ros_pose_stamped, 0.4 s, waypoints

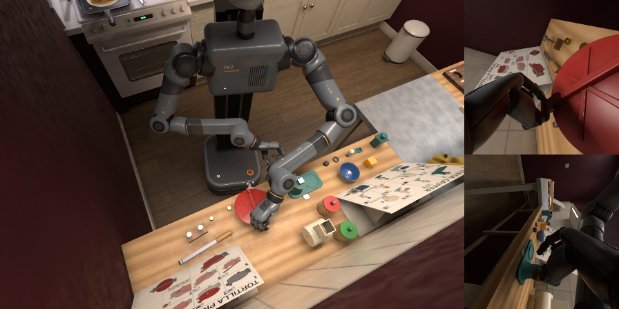R 389 125 88, 68 35 -64, -33 93 15, 18, tips 17 22 124, 26 70 125, 6 44 75, -13 40 66. L 648 5 69, 52 8 -85, -38 91 -14, 7, tips 15 -30 123, 25 -61 124, 6 -45 63, -14 -43 56. Base. Camera 809 -174 1070, -44 10 -89, 14 99 4
right_pose: {position: {x: 0.3892, y: 0.1245, z: 0.0877}, orientation: {x: -0.123, y: 0.898, z: 0.140, w: 0.398}}
right_gripper: {position: 0.0180}
right_thumb: {thumb_x: 0.0171, thumb_y: 0.0223, thumb_z: 0.1237}
right_index: {index_x: 0.0256, index_y: 0.0700, index_z: 0.1246}
right_middle: {middle_x: 0.0056, middle_y: 0.0435, middle_z: 0.0748}
right_ring: {ring_x: -0.0131, ring_y: 0.0402, ring_z: 0.0664}
left_pose: {position: {x: 0.6478, y: 0.0050, z: 0.0694}, orientation: {x: -0.207, y: 0.939, z: -0.015, w: 0.272}}
left_gripper: {position: 0.0066}
left_thumb: {thumb_x: 0.0155, thumb_y: -0.0298, thumb_z: 0.1230}
left_index: {index_x: 0.0248, index_y: -0.0609, index_z: 0.1244}
left_middle: {middle_x: 0.0056, middle_y: -0.0449, middle_z: 0.0629}
left_ring: {ring_x: -0.0136, ring_y: -0.0429, ring_z: 0.0560}
base: {forward: 0.0000, left: 0.0000, turn_left: 0.000}

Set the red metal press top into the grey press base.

right_pose: {position: {x: 0.3883, y: 0.1244, z: 0.0881}, orientation: {x: -0.123, y: 0.898, z: 0.140, w: 0.399}}
right_gripper: {position: 0.0182}
right_thumb: {thumb_x: 0.0172, thumb_y: 0.0221, thumb_z: 0.1237}
right_index: {index_x: 0.0261, index_y: 0.0702, index_z: 0.1247}
right_middle: {middle_x: 0.0056, middle_y: 0.0435, middle_z: 0.0749}
right_ring: {ring_x: -0.0131, ring_y: 0.0408, ring_z: 0.0663}
left_pose: {position: {x: 0.6497, y: 0.0129, z: 0.0717}, orientation: {x: -0.210, y: 0.939, z: -0.016, w: 0.272}}
left_gripper: {position: 0.0000}
left_thumb: {thumb_x: 0.0247, thumb_y: -0.0584, thumb_z: 0.1112}
left_index: {index_x: 0.0229, index_y: -0.0367, index_z: 0.1129}
left_middle: {middle_x: 0.0056, middle_y: -0.0450, middle_z: 0.0628}
left_ring: {ring_x: -0.0135, ring_y: -0.0429, ring_z: 0.0559}
